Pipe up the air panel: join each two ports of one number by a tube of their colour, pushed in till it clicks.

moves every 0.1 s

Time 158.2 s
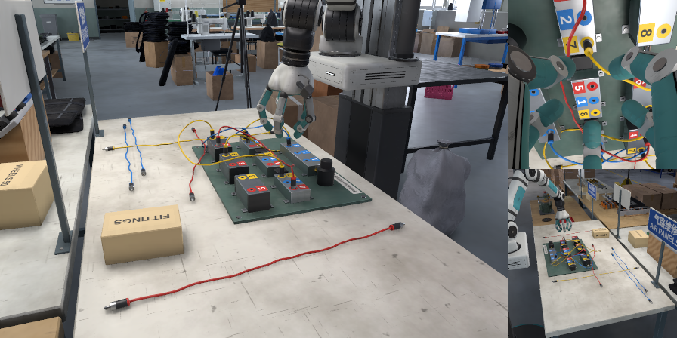C523 R516565473489599509425486564056t500464647i534489647m521529647r479529646l466489647e551448549

hold
B500501500
B500506500
B501515500
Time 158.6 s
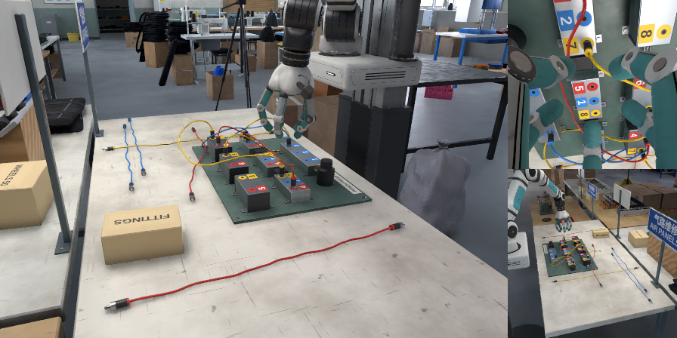C523 R516565473489599509425486564056t500464647i534489647m521529647r479529646l466489647e551448548

B502524500
B503532500
B504540500
B504547500
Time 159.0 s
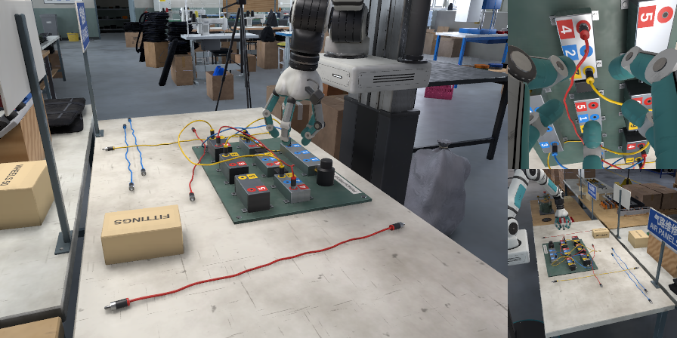C523 R520566459489599509425486564056t500464647i534489647m521529647r479529646l466489647e555448535

B504551500
B504555500
B505557500
B505558500
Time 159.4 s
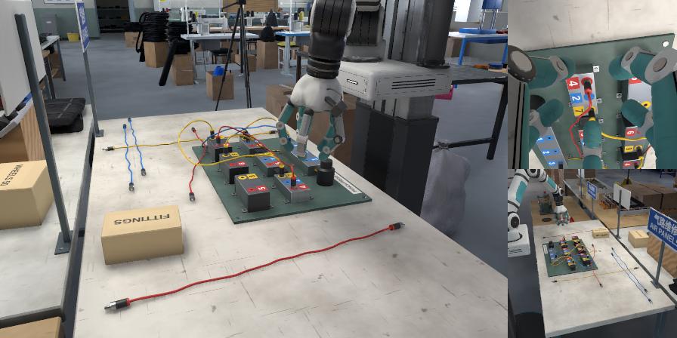C523 R527566436489599509425486564056t500464647i534489647m521529647r479529646l466489647e561448512

B505558500
B504557500
B504553501
B504548501
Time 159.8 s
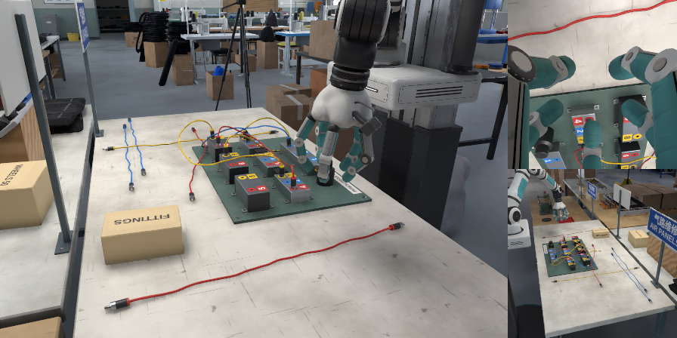C523 R533566411489599509425486564056t500464647i534489647m521529647r479529646l466489647e568448487

B504542500
B503535499
B502527500
B501519500
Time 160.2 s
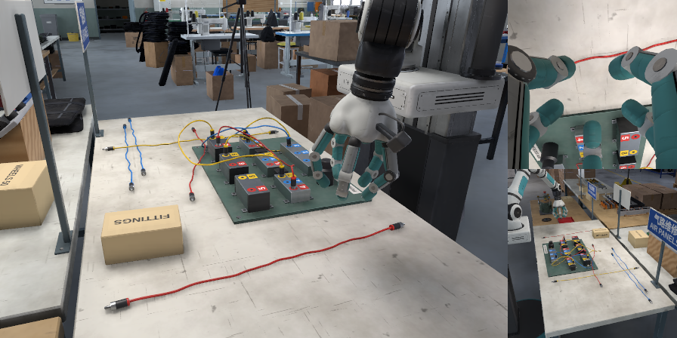C523 R537566396489599509425486564056t500464647i534489647m521529647r479529646l466489647e572448472

B501510500
hold
hold
hold
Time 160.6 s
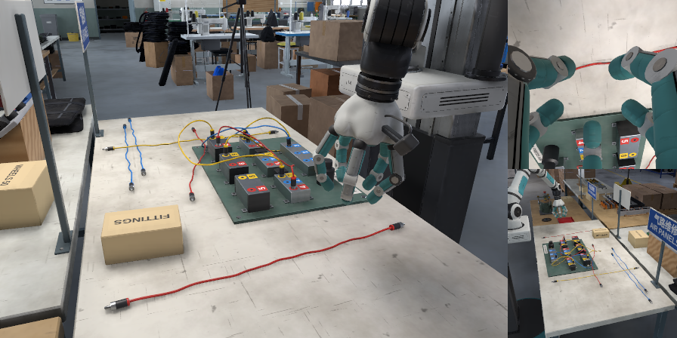C523 R538565394489599509425486564056t500464647i534489647m521529647r479529646l466489647e573448470

hold
hold
hold
hold
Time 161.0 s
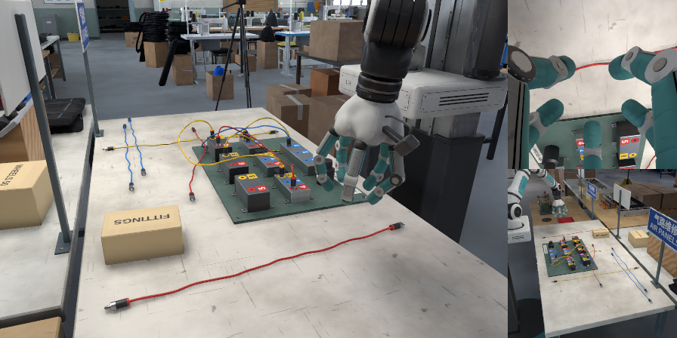C523 R538566393489599509425486564056t500464647i534489647m521529647r479529646l466489647e573448469

hold
R492501500500493500500
R483504497500484501500
R477506496501476502500
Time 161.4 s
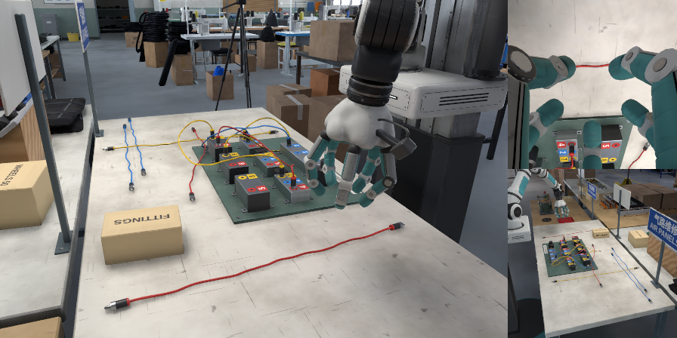C523 R533567392487599507415485551056t500464647i534489647m521529647r479529646l466489647e571449469

R474506496502469502500
R473506496502466502500
R475506496503466503500
R477505496503466504500
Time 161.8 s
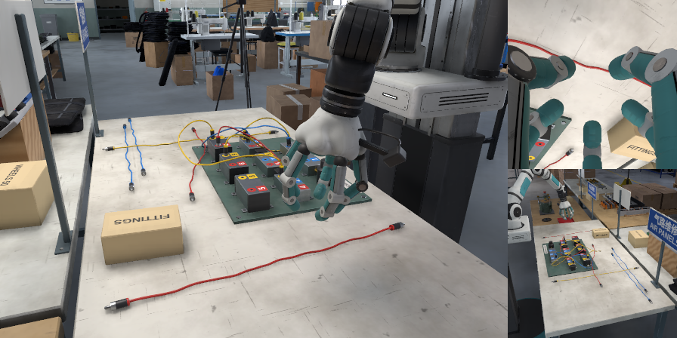C523 R521570389481598503402481502056t500464647i534489647m521529647r479529646l466489647e567453467

R479505496504466504500
R480504496505466504500
R481505497505466504500
R481505498505466505500
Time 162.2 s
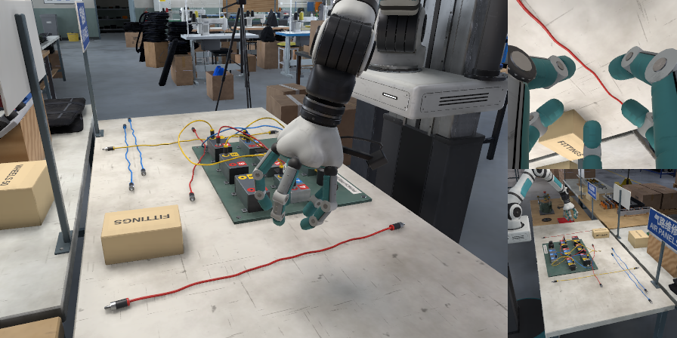C523 R512573387475597499416477451056t500464647i534489647m521529647r479529646l466489647e564455465

R481504498506466506500
R482504497507467506500
R483504497508467506500
R483504498508467506500
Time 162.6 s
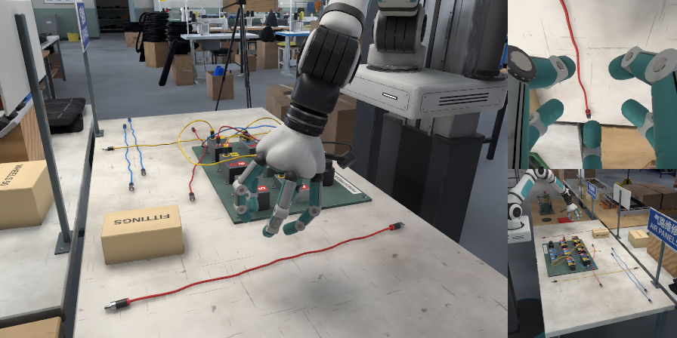C523 R503575385468595495454479414056t500464647i534489647m521529647r479529646l466489647e562458464

R482503498508467507500
R483504497509467507500
R483504497510468507500
R482504497510468508500
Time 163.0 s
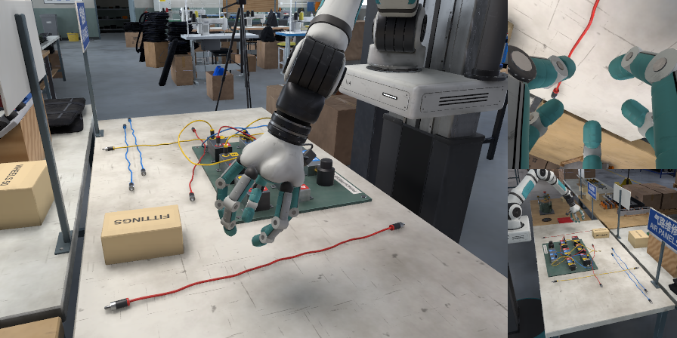C523 R495578383462592490503491400056t500464647i534489647m521529647r479529646l466489647e559461463

R483504498511468508500
R483504498511469509500
R482503497511469509500
R482504497512469509500
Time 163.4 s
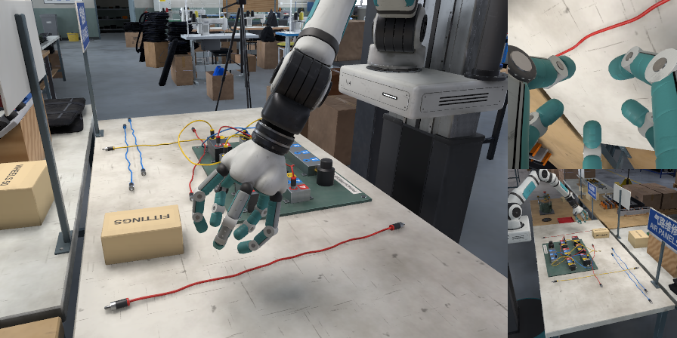C523 R487580381456589486550511414056t500464647i534489647m521529647r479529646l466489647e556464462

R482504497513470510500
R481504497513470510500
R481505497514470510500
R480505497514471511500
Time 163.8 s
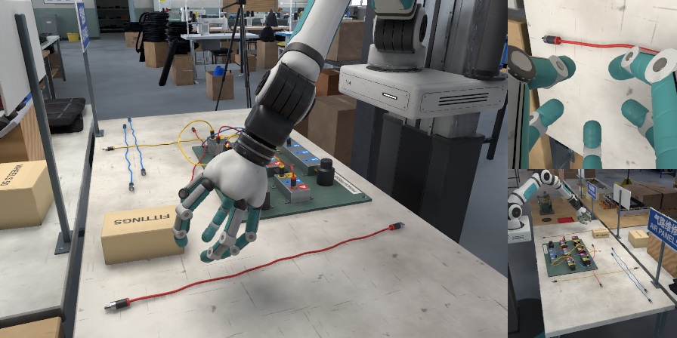C523 R478582379450585482579536450056t500464647i534489647m521529647r479529646l466489647e553468461

R479505497514471511500
R477505497515471511500
R476505496516472512500
R474506496516473512500
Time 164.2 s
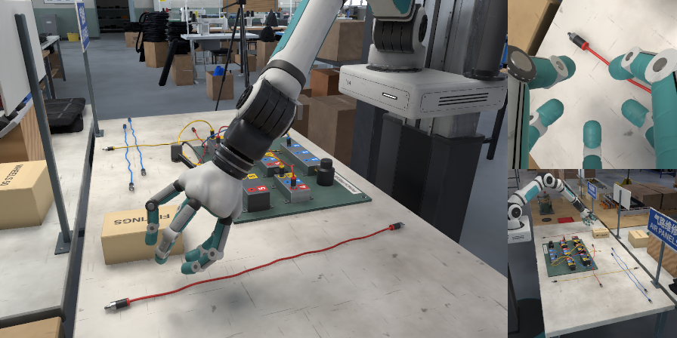C523 R467585376444580478582557497056t500464647i534489647m521529647r479529646l466489647e548475460

R473507495515474511500
R477506496512480509500
R483503498508486507500
R491500499504493504500
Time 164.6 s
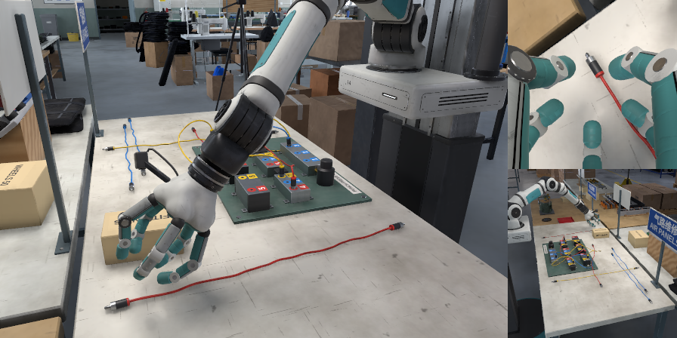C523 R457588374441577475571564529056t500464647i534489647m521529647r479529646l466489647e544482459

R497499500
R501499501
R501499502500500500500
hold
hold
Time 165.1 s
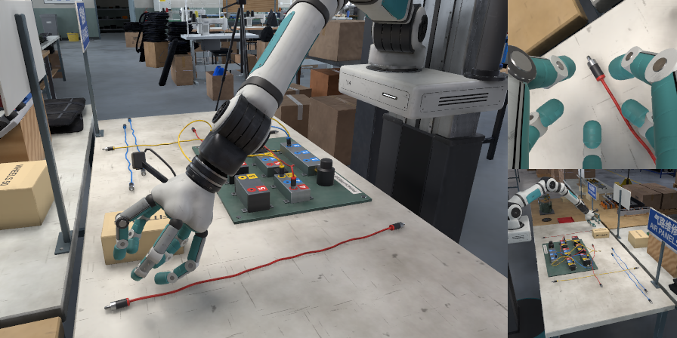C523 R457588374441577475571564529056t500464647i534489647m521529647r479529646l466489647e544483459

R493510498500498500500t500502500i498501500m499498500l503501500
R486520496500497500500t500506500i495502500m497495500r503496501l506502500
R486523496t500509500m495493500r505494501
R491518498499499501500t500506500i495501500m497495500r506492500l506502500
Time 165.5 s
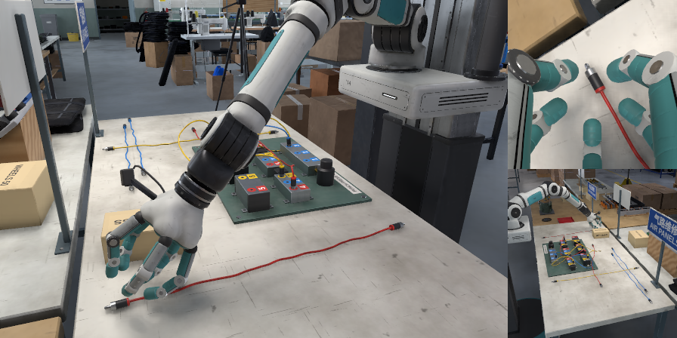C523 R452596372442577474570564531047t500469647i530491647m519525647r481526647l471490647e541492457

R496514500t500506500i494501500m496495500r504495500l506502500
R499511501t500505500i493502500m496495500r504495500l506502500
R501507501t500508500i492503500m495493500r504494500l508503500
R503503502t500509500i490503500m494493500r506493500l509503500
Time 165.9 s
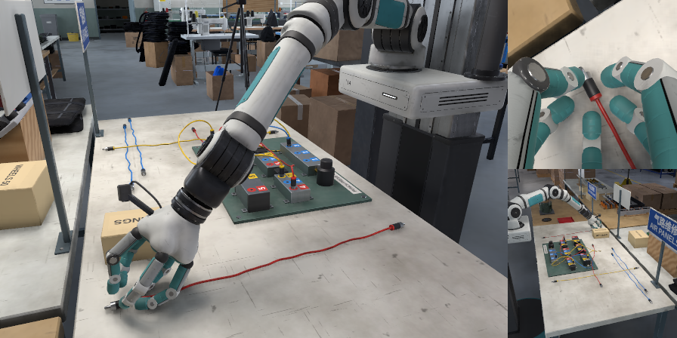C523 R451601371441576473570565531030t500477647i523492647m514518647r486518647l477493647e540497457

R503502502t500511499i489504499m494492500r506492500l511503499
R502501502t500506499m496496500r504496500l507502499
R502501502t500505500i494502499m496496500r504496500l506502499
R503500502t500503498i495502497m496496497r504496497l505502497
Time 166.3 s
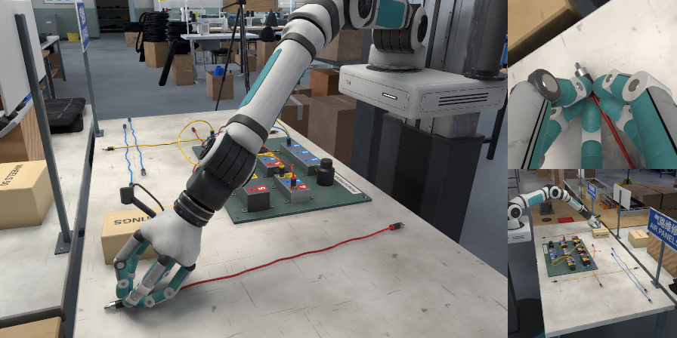C523 R452602372441576473570565531012t500486646i513496646m509510647r491511647l487495647e540497457

R503501503t500515491i479507486m486483485r514482485l522507485
Rt500527479i465512468m477470467r523470467l536512467
R502499502t500532472i459513455m474465454r526465454l541514454
Rt500500501i497501499m497498499r502497499l503501499
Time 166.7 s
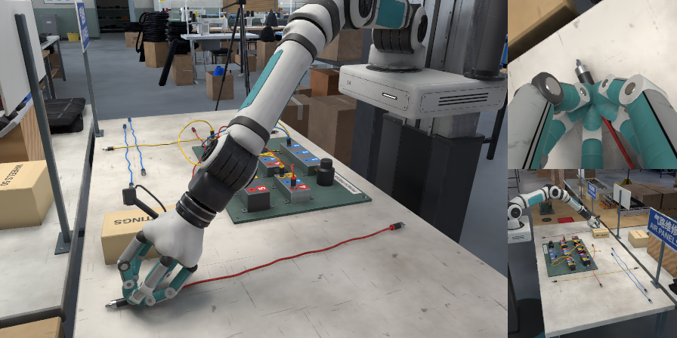C523 R452602372441576473570565531001t500492643i508497643m506507644r495507644l492497644e540497457

Rt500499501m497498499r502497499l503501499
hold
R500496501t500497501i501500501m501503501r498502501l497499501
R500494501t500511493i485506489m490487489r510486489l516506489
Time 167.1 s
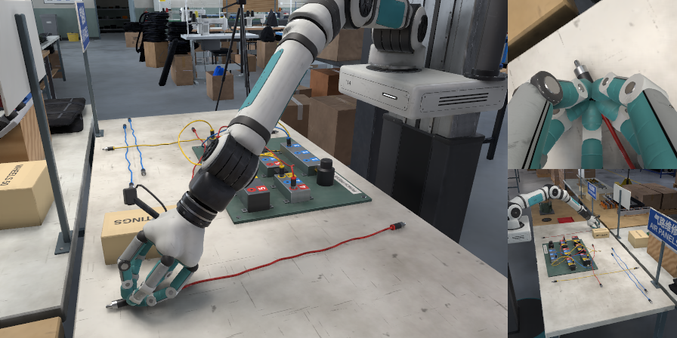C523 R453602372441576473570565531007t500488646i510496646m507509646r493509646l490496646e540496457

R501491501t500500501i501500501m499500501r501500501l499500501
R501492502t500505498i493503496m494493496r506493496l507503496
Rt500518488i476508481m484479480r516479480l524508481
Rt500501501i500500501m499500500r501500500l500500501
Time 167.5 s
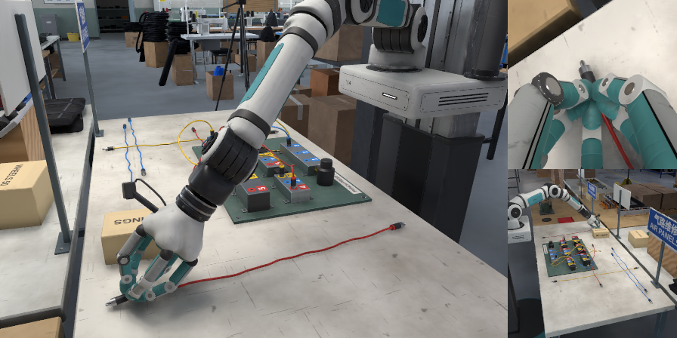C523 R453600372441576473570565531004t500490645i508497645m506508646r494508646l491497645e540495457

Rt500509495i488504492m491488491r509488491l512504492
Rt500519487i476508480m483478479r517477479l524508480
R501497501t500501500i501500501m499500500r500500501l499500501
Rt500499501
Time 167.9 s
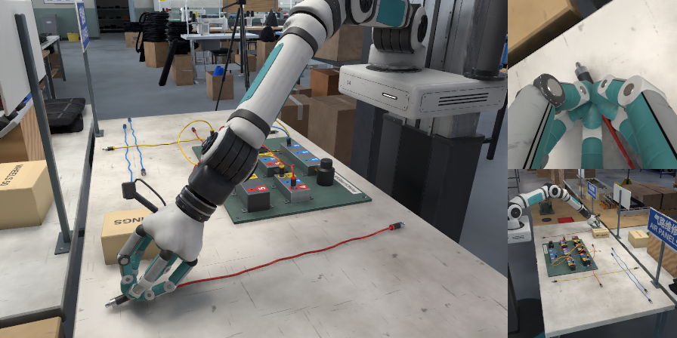C523 R453600372441576473570565531004t500490646i508497645m507508646r494508646l492497645e540495457

Rm500501501r499501501
hold
Rm497499499
Rm496498499
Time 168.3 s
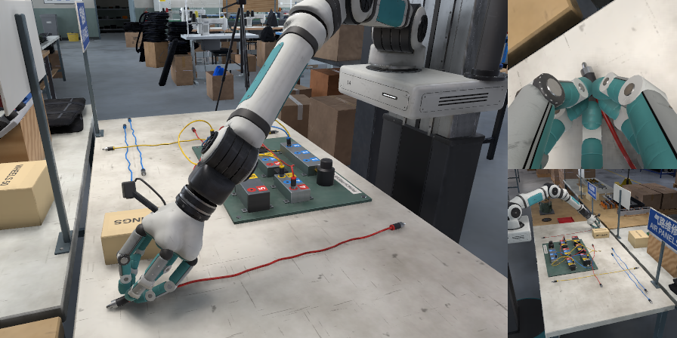C523 R453600372441576473570565531010t500488647i511496647m508510648r492510648l489496647e540494457

Rm496498498r502498498
R501497502m496497498r503498498
R501492502500499500500
R501485501m496497498r504497498
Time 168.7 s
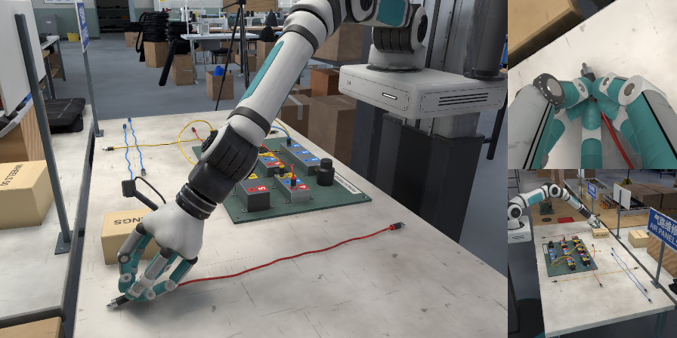C523 R453598372441576473569565532009t500487647i511496647m507510648r492510648l489496647e540493457

R501480501r504497497
R501478501m496497497r505497497
R501485502m496497497
Rm496497497r505497497
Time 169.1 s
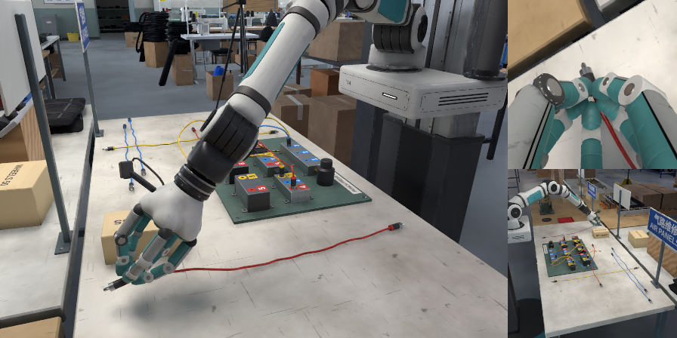C523 R453591372441576473569565532009t500487647i511496647m507510647r492509647l489496647e541488458

Rm495496497r505497497
Rr506497497
hold
R501497501
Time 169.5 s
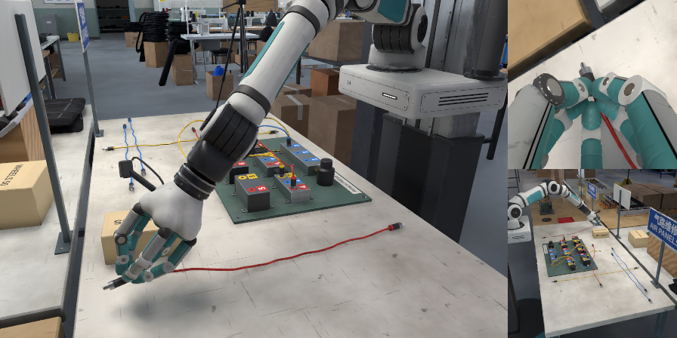C523 R453591372442576473569564532008t500487647i511496647m507509647r492509647l489496647e541488458

R501488501499502498500r507496497
R501475501497503496500
R500457502495506493500m494496497
R501445505494509489500m494496496r507496496
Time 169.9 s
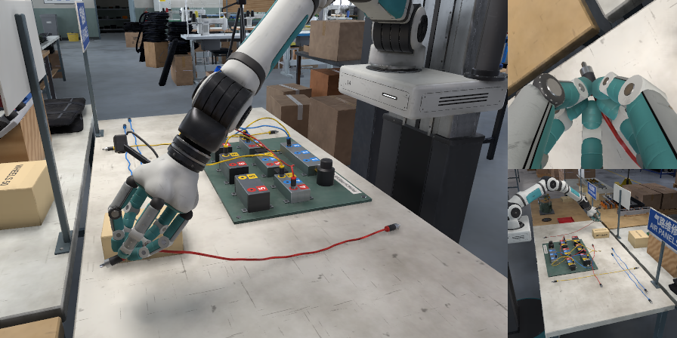C523 R453577372446580473577560523008t500487647i511496647m507509647r493509647l489496647e542482461

R509445515493512485500
R517452528492514483500
R524468540492516482500m493496496
R530485549492518480500
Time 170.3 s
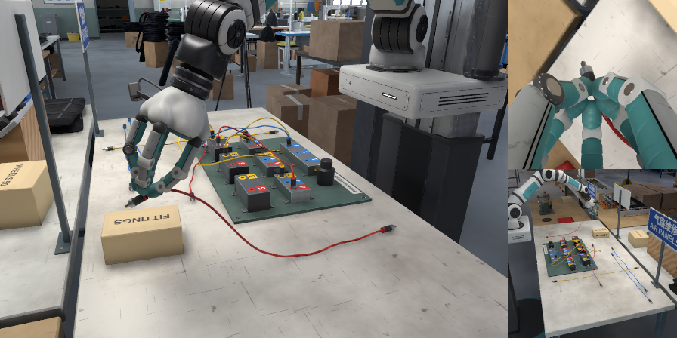C523 R461560386462589473592539498007t500487648i511496647m507509647r493509647l489496647e545463471

R532496553493519479500r507497496
R532499554494520478500
R532500554495521478500
R532500554497521478500m492496496
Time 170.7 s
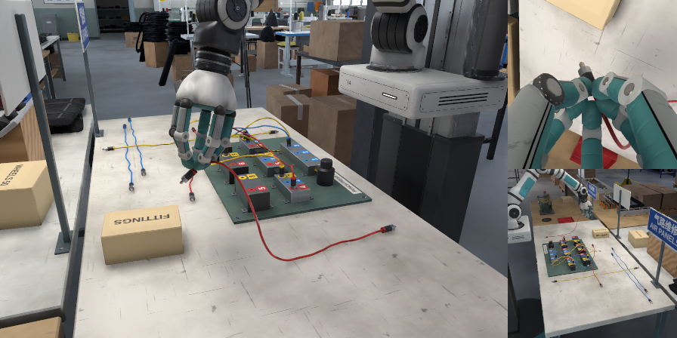C523 R475560409484595473594507467007t500487648i511496647m507509647r493509647l489496647e549448484

R533500555499521478500
R533500555500521479500
R533503554501519481500r508497496
R532507553501518482500
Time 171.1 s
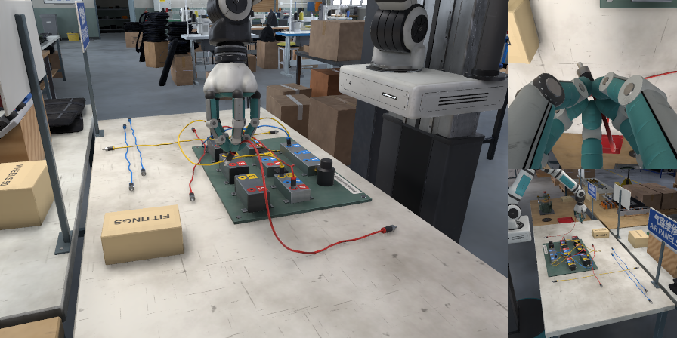C523 R490561432504597474578481440007t500487648i511496647m507509647r493509647l489496647e553440496

R527521545502516483500
R521536535503514485500m492496496
R512539521503510490500
R505531510502506494500
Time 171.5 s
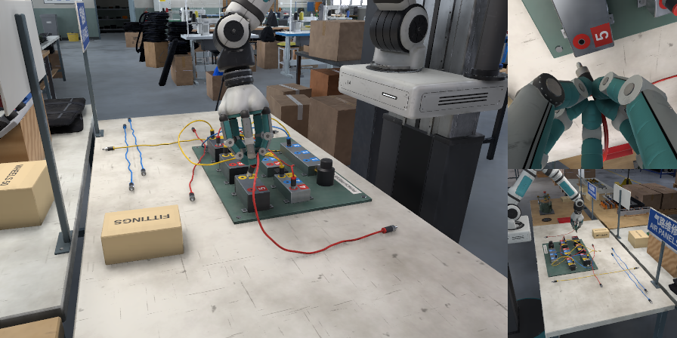C523 R497575445518595475560470426007t500487648i511496647m507509647r493509647l489496647e548441499

R502518504501503497500
R501506502
R501499502500500500500m491496496
hold
